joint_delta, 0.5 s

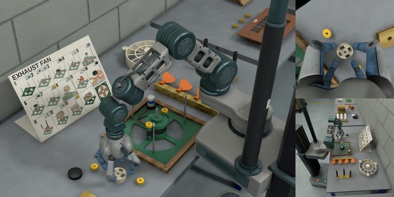R joints -6 -78 38 93 0 49 51, 271 440 847, 0 -1 -100, 84 54 -1, 68, tips 0 -43 158, 44 0 157, 0 43 157, -44 0 157. Torso joints 577. Base. Camera -609 1089 2024, 58 -52 -63, -67 -74 0

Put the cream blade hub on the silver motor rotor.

R502498500502500493500501t500500500i500500500m500500500r499500500 B500500500
